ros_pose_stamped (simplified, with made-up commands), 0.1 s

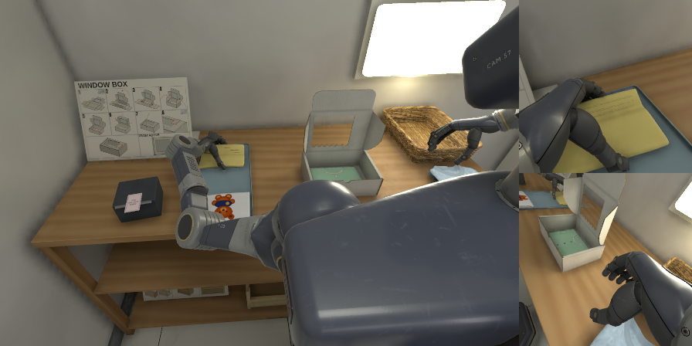R 440 -275 941, -13 32 -94, 81 57 8, 60, tips 15 9 125, 21 84 125, 5 84 126, -13 85 122, -28 87 109. L 678 399 809, 22 -50 -84, -97 -1 -25, 96, tips 17 22 117, 21 -96 125, 3 -101 124, -13 -102 121, -28 -113 96. Base. Camera -138 299 1400, 76 -3 -65, -6 -100 -2
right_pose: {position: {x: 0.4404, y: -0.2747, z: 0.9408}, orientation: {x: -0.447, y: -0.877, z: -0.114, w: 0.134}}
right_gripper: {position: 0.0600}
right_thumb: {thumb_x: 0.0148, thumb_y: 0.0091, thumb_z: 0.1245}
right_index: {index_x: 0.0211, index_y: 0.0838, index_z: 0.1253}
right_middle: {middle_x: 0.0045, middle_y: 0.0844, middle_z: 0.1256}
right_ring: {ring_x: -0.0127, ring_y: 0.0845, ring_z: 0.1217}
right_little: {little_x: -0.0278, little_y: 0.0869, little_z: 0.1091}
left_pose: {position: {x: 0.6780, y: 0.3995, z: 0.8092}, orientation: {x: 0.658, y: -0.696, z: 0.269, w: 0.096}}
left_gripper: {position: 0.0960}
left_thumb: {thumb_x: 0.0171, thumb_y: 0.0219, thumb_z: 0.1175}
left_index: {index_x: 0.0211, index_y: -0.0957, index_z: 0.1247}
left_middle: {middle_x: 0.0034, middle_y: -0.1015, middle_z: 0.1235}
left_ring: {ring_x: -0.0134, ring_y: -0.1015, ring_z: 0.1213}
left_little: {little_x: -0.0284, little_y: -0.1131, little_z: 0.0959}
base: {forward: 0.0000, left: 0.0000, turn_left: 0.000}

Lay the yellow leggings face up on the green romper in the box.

right_pose: {position: {x: 0.4407, y: -0.2744, z: 0.9407}, orientation: {x: -0.447, y: -0.877, z: -0.115, w: 0.135}}
right_gripper: {position: 0.0602}
right_thumb: {thumb_x: 0.0149, thumb_y: 0.0090, thumb_z: 0.1245}
right_index: {index_x: 0.0211, index_y: 0.0840, index_z: 0.1253}
right_ring: {ring_x: -0.0129, ring_y: 0.0845, ring_z: 0.1215}
left_pose: {position: {x: 0.6782, y: 0.4005, z: 0.8072}, orientation: {x: 0.660, y: -0.696, z: 0.267, w: 0.096}}
left_gripper: {position: 0.0875}
left_thumb: {thumb_x: 0.0164, thumb_y: 0.0210, thumb_z: 0.1176}
left_index: {index_x: 0.0165, index_y: -0.0828, index_z: 0.1258}
left_middle: {middle_x: 0.0034, middle_y: -0.0905, middle_z: 0.1245}
left_ring: {ring_x: -0.0134, ring_y: -0.0885, ring_z: 0.1233}
left_little: {little_x: -0.0283, little_y: -0.1133, little_z: 0.0961}
